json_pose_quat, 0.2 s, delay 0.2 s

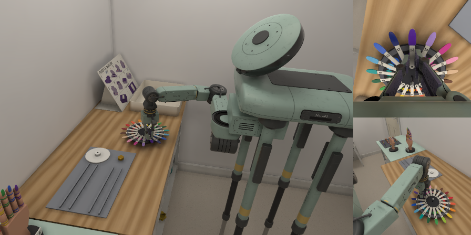R 594 -223 58, 2 -4 -100, 88 48 0, 12. Base. Camera 358 928 853, 7 -86 -50, -99 -12 7
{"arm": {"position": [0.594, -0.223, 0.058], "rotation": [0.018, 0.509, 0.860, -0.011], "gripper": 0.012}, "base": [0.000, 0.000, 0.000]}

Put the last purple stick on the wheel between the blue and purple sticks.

{"arm": {"position": [0.595, -0.222, 0.054], "gripper": 0.010}}
